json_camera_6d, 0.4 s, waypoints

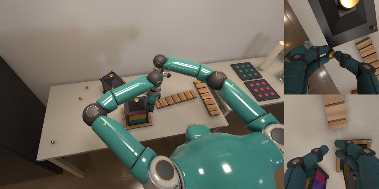R 85 -37 1011, -4 60 80, 20 79 -58, 12, tips 0 -15 145, 12 14 146, -12 14 146. L 50 71 885, -3 61 80, 25 -77 59, 8, tips 0 13 145, 12 -12 146, -12 -12 146. Base. Camera 953, 3 -59 -80
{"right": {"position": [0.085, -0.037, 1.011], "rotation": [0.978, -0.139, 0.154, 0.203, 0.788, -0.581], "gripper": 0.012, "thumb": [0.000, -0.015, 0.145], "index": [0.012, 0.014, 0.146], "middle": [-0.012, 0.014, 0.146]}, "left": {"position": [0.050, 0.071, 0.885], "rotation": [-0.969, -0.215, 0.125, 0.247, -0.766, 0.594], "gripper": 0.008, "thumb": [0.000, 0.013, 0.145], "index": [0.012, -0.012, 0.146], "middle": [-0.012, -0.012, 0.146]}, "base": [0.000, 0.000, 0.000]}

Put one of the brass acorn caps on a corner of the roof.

{"right": {"position": [0.085, -0.037, 1.011], "rotation": [0.978, -0.139, 0.154, 0.204, 0.781, -0.590], "gripper": 0.012, "thumb": [0.000, -0.015, 0.145], "index": [0.012, 0.013, 0.146], "middle": [-0.012, 0.015, 0.147]}, "left": {"position": [0.048, 0.068, 0.888], "rotation": [-0.966, -0.225, 0.128, 0.257, -0.766, 0.589], "gripper": 0.000, "thumb": [0.000, 0.004, 0.141], "index": [0.012, -0.005, 0.143], "middle": [-0.012, -0.004, 0.143]}, "base": [0.000, 0.000, 0.000]}
